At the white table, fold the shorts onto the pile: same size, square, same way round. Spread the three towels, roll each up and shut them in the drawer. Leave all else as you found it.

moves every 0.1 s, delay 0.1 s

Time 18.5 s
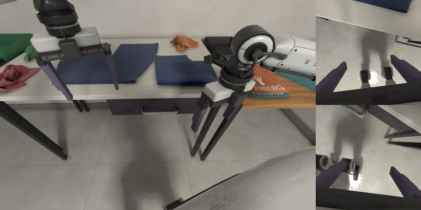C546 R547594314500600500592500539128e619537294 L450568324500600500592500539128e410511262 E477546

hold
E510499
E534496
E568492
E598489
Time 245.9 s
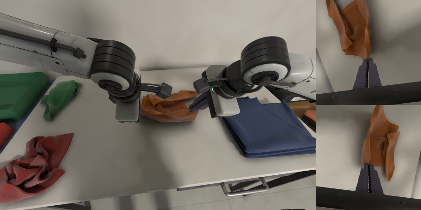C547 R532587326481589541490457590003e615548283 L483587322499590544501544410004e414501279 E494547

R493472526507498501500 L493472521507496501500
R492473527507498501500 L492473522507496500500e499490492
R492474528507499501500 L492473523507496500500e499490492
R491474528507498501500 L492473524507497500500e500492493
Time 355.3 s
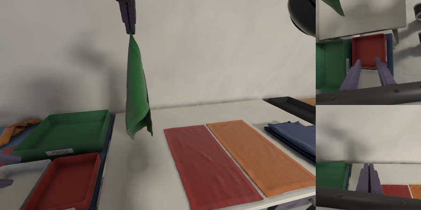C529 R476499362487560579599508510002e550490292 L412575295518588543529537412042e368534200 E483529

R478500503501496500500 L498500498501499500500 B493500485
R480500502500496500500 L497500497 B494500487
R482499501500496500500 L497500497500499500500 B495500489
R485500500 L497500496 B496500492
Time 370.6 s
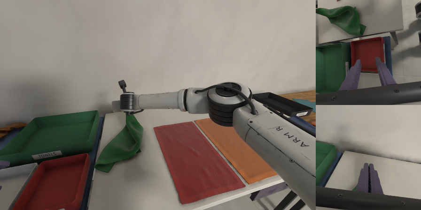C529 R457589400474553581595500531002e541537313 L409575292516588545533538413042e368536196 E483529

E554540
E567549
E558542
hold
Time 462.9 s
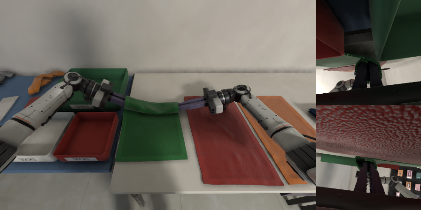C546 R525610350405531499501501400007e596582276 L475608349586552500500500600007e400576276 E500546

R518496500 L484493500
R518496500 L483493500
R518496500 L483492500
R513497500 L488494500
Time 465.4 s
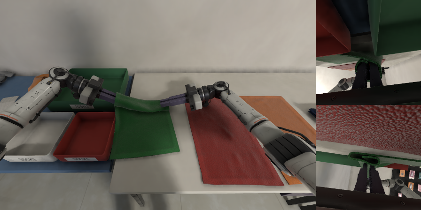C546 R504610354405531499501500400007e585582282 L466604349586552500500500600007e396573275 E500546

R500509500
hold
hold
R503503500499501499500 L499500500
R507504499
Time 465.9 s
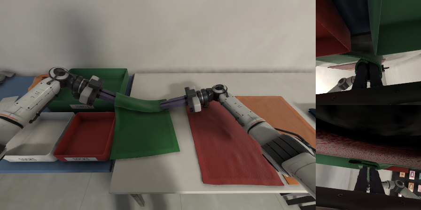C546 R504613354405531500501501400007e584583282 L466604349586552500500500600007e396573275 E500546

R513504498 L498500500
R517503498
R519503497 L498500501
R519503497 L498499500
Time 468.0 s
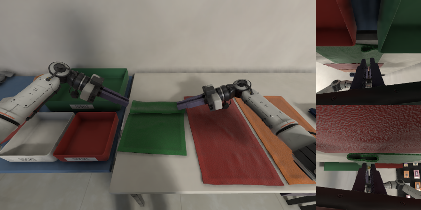C546 R523608350409541501492484402012e600579275 L467603349580560501488514598012e394570276 E500546

R501489496485507491500 L509497498487490509500
R501492497485507491500 L507498498487489508500
R500495498486509493500 L505498498488488506500
R499496498487512494503 L504498498489487504503
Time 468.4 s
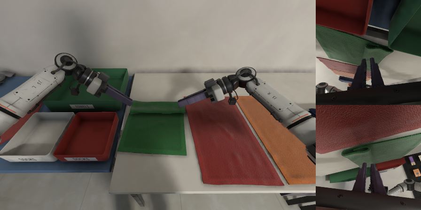C546 R524602348416555500476463410011e605572277 L471601347571571500468532589011e395565279 E500546

R499497498487513494500 L504498498489486503500
R498498498487513494504 L503498499489486503504
R498499499487513494500 L502499499489486503500
R498498499488513494500 L503498499489486503500
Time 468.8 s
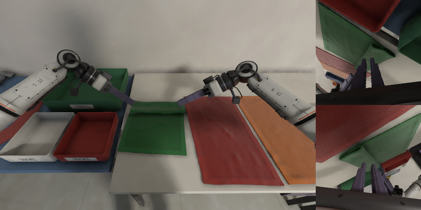C546 R523601347422563504456450425015e607568277 L473601347567574503449543574015e394564279 E500546

R498498499488513495500 L503498499488486503500
R498498498487513495500 L503498499488486503500
R497499498487513494500 L502499498489486503500
R496499499487513494504 L502499498489486503503
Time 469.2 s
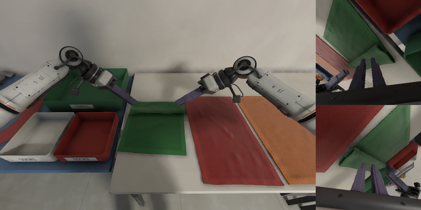C546 R523600347428569506441443443015e608566278 L474600347563577503435551556015e395562280 E500546

R496499499487513494500 L501499499489486503500
R497499499488513494505 L502499499489486503505
R497499499488512494500 L502499499489486503500
R497499500487513494500 L503499499489486503500
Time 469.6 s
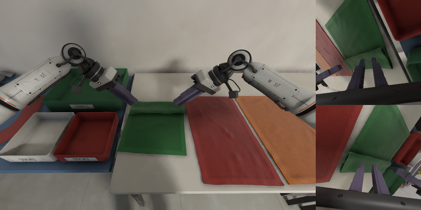C546 R521600346436577506426441468020e606562281 L474599346559581503423555532020e396560281 E500546

R497500500487513494500 L502499500489486503500
R496500499488513494500 L502499500489486503500
R497500499488513494503 L502500500489486502500
R497499500488513495500 L502500500489485502503
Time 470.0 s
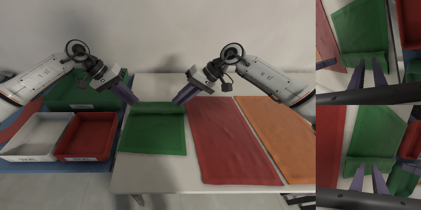C546 R520600346444583502417444494020e602558285 L476599346555584501416555505020e398558284 E500546

R497500500490515498500 L503500500491484501500
R498500500492517500500 L503500500492484500500
R498501499492517501500 L502500499492483499500
R497501500493517502500 L503501500493483498500
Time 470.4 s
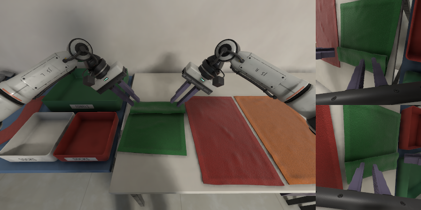C546 R518600346448585502417449521023e600557287 L477599346553585502418552478020e398558284 E500546

R497501501493518502500 L503501500493483498500
R498501501493518501500 L502501500492483499500
R497501500493517501500 L502501500492482499500
R497501500493517501503 L503501500493482499500
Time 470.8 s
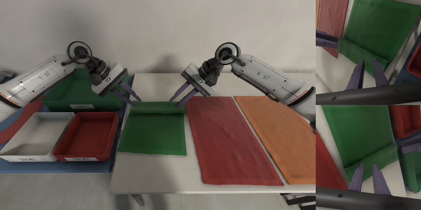C546 R517600346447584506427451548023e601558286 L478599346554584506428550452023e397558283 E500546

R497502500492517501500 L503501500493483499503
R498502500492517501500 L503502500492483499500
R497502500493518501500 L503502500492483499500
R497502500493518501500 L502502500493483499500
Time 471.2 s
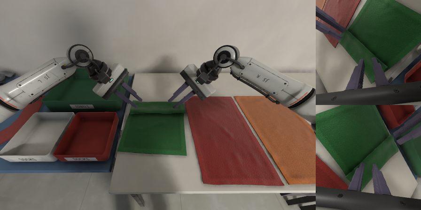C546 R516601346448585511446457572025e602558285 L479600346553584512447543427023e396559282 E500546

R497502500493517501500 L502503500493483499500
R498503500493517501500 L503503501492482499500
R497503500493517501500 L503503501492482498500
R497503500492518502500 L503502500493483498500
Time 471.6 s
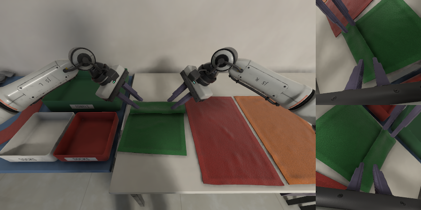C546 R515602346450585515465464587026e602558285 L480601346551585515467536413026e395559282 E500546

R497503501492518502500 L502503500493483499500
R497503500493517501500 L503503501493483499500
R498502500495513500500 L503502501494486499500
R499501500496509500500 L502502500495491499500
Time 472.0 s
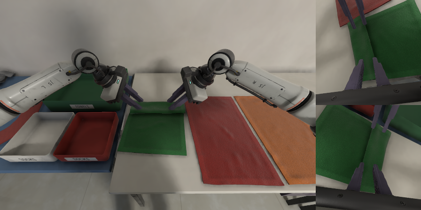C546 R513603346453586519493475597026e601559285 L481602346548586520494525403026e396559282 E500546

R500501501497505501500 L501501500497496500500
R500501501499502501500
hold
hold
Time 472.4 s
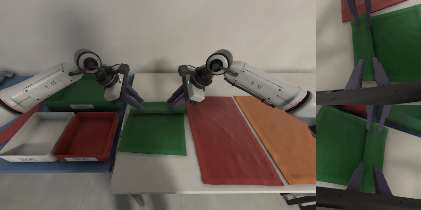C546 R513604346454586519499478598026e601559285 L482603346547586519500522402026e397559282 E500546

R500502499499501496500 L503502499500499503500
R501504498499501492500 L506506498499498507500
R500507497499502489500 L507509497498497511500
R501510498498503487500 L507510498498497514500
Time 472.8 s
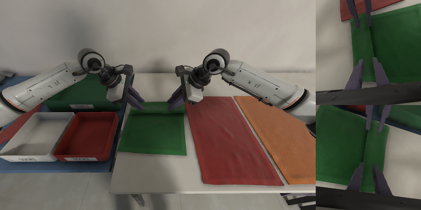C546 R514605346461590519499479598026e598557288 L483605346541589519500521402026e401558286 E500546

R501511498498503486500 L506512498498497515500
R501511499498503486500 L504513499498497514500
R501513499498502490500 L502514500499498510500
R500513500499501495500 L501514500500499505500
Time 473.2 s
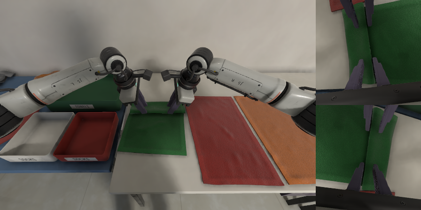C546 R514609345478596518499482598026e591555292 L486609345522596518501518402026e409556291 E500546

R500512499 L500513500
R500510500500500499500 L500510499
L500505500500500500500
hold
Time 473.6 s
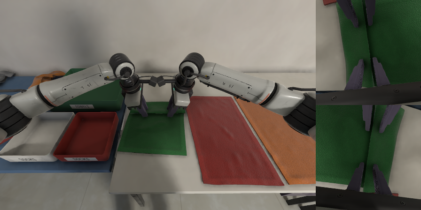C546 R514614345483597517499483599026e588556293 L486614345518597518501518402026e411557292 E500546

R500500500
hold
R500500500500500500497 L500500500500500500496
R500501500500500501500
R500501501501501501491 L500501500499501500490
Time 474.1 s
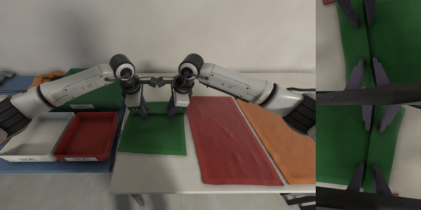C546 R514615345483597517499483599026e588556293 L486615345518597518501518402026e412557292 E500546

R500501501 L500501501500501500500
R500501502502500500490 L500500502502500500490
R500501503503500500495 L500500503503500500500
R500500503503500500493 L500500503503500500500
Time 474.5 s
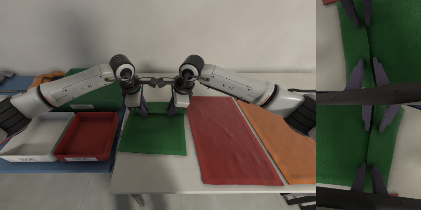C546 R514615346483597519500480598012e589556293 L486615345518597519500519402026e412557292 E500546

R500500502504500500500 L500500502504500500490
R500500502505500500497 L500500502504500500492
R500501502505500500500 L500500502505500500500
R500501502505500500503 L500501502505500501497
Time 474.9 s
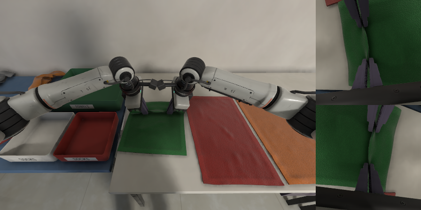C546 R514615347482595526500474597004e590557292 L486614347518595525500525403007e410558291 E500546

R500501501504500500500 L500501501504500500500
R500501501503500500500 L500501501503500500503
hold
hold
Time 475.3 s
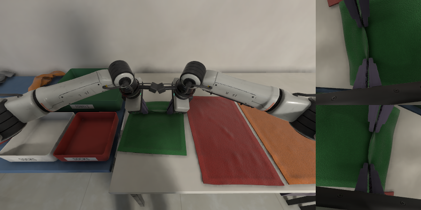C546 R514615347482593531500469595005e592557291 L486615347517594530500531405006e409558290 E500546

hold
R500500501500500500495 L500500500500500500495
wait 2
R500501500
hold
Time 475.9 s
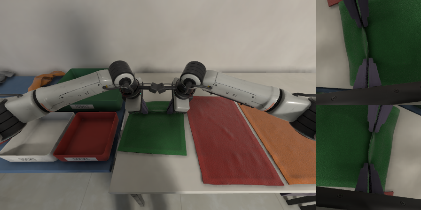C546 R514615347482593531500469595003e592557291 L486615347517594530500531405004e409558290 E500546

hold
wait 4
R500498501 L500498502
R501495503 L500496503
R500494505 L500495505500499500500
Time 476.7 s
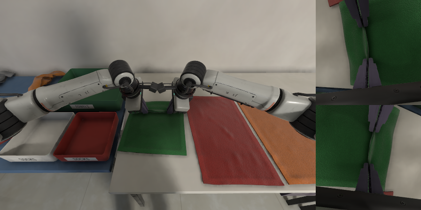C546 R514614347482594531500469595003e592557291 L486614347517594530500531405004e409558290 E500546

R500495507499500500500 L500496507
R500497509 L500496509
R500498510 L500497510500500499500
R500498511500500500500 L500499511499500499500
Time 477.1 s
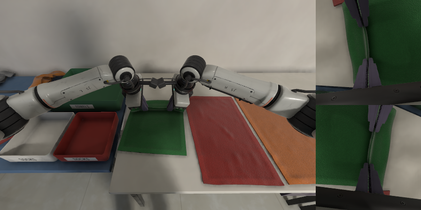C546 R514612351482594529500470595003e590556292 L486612351517594530501530405004e411557291 E500546

R500498511 L500500511499500500500
R500500510499500500500 L500500511
R500501510499500500500 L500500510499500500500
R500501510499500500500 L499501510498500500500
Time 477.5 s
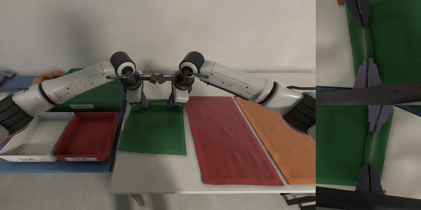C546 R514612355482594528500472596003e588555293 L486612355517594528501529404004e413556292 E500546

R500501510498500500500 L500502509498500500500
R500502508 L500502508
R500502505499500500500 L499502506499500500500
R500502503
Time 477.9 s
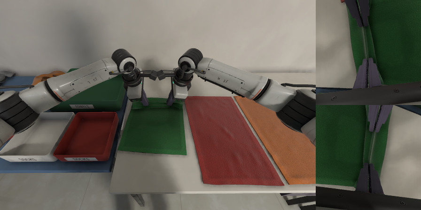C546 R514613359482595526499474597003e585555294 L486613359518595526501526404004e416556294 E500546

hold
hold
hold
R501499502 L500498503
R501496505501501500500 L501495505501500501500
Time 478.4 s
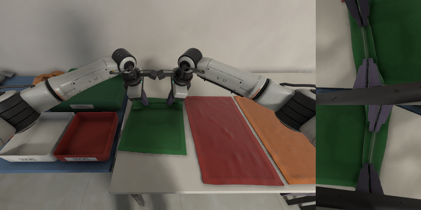C546 R514613359482595525499474597003e584555295 L486613359518595526501526403004e416556294 E500546

R500493508 L501492507502500501500
R500492509502500499500 L500491509502500500500
R500491510503500499500 L499491511502501500500
R500492511 L500492511502501500500
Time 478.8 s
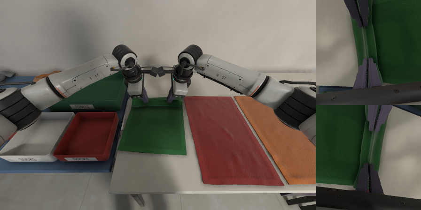C546 R514610362483595527499472596003e582553296 L486609363517595528501528404004e418554295 E500546

R500492512502500500500 L500493511503500500500
R500493512503500500500 L500493512
R500493512503500500500 L500493512503500500500
R500494512503500500500 L500494512503500501500
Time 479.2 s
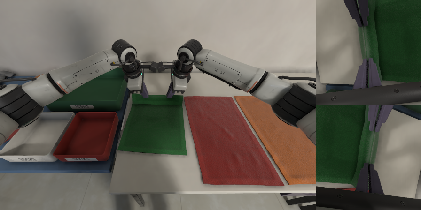C546 R514607367483594530499469595003e581551296 L486607367517594530500531405004e420552296 E500546

R499496513503500500500 L500497513503500501500
R500499513503501500500 L500499514503500500500
R501500513503501500500 L500500513503500500500
R500500513503500500500 L500500513503500500500
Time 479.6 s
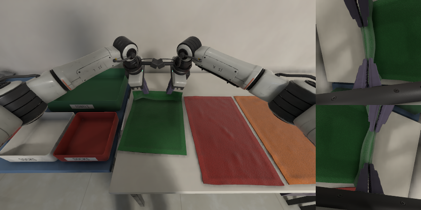C546 R514605372483593533500466594003e578550297 L486605372517593534500534406004e422551296 E500546

R500501511 L500501511
R500502508502500500500 L500501508502500500500
hold
R500500501 L500500501
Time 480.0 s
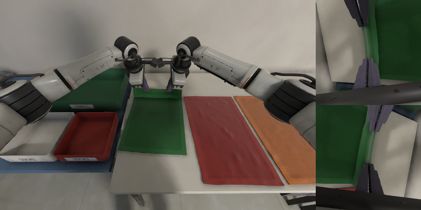C546 R514606377483592536500463593003e576550297 L486605377517592536500537407004e425551297 E500546

hold
hold
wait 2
R500499502503500500500 L500499502503500500500
R500498504506500501500 L499498504506500500500
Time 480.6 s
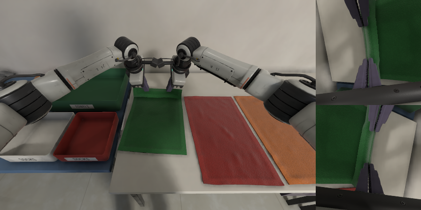C546 R514606377483591537500462593003e577551297 L486605377517591537500538407004e424551297 E500546

R500498505509500501500 L499498504509500499500
R499497505510500500500 L500498505510500499500
R500498504511500500500 L500499504511500500500
R500499503511500500500 L500500503511500500500
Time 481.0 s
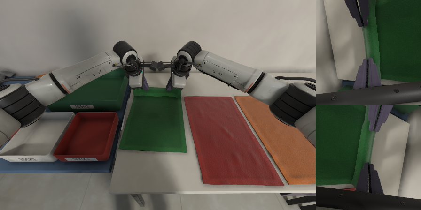C546 R514605379483587547500452588003e580552296 L486605379517587547501548412004e420553295 E500546

R500501502511500500500 L500501502511500500500
R500502502511500500500 L499502502511500500500
R500503501512500500500 L500503501512500500500
R500504500511500500500 L500504500511500500500
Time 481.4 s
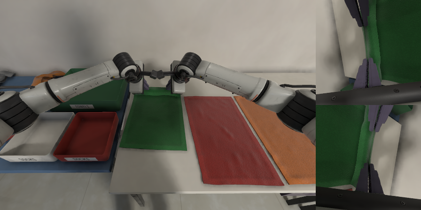C546 R514605380483578560500439579003e585555294 L486605380517578560500561421004e415556293 E500546

R500504501509500500500 L500504500509500500500e492506495
R500503501506500500500 L500503501507500500500
R500502500504500500500
hold
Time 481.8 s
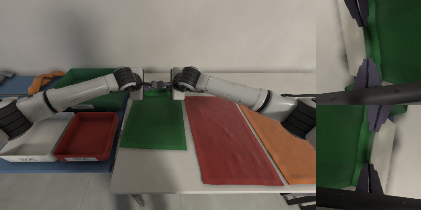C546 R514606380483569570500429570003e588559292 L486607380517569570500571430004e412559291 E500546

hold
hold
hold
R500500498 L500500498
R500500496 L500500496501500500500
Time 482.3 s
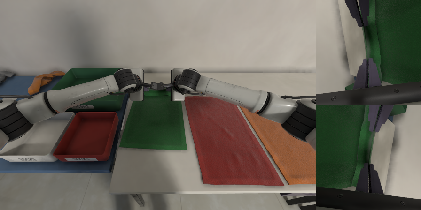C546 R514607380483568571500428569003e589560292 L486607380517569571500572430004e411560291 E500546

R500501495501500500500 L500501494502500500500
R500501494 L500501493502500500500
R500501493501499500500 L500502492
R500501492502499500500 L500502493501500500500
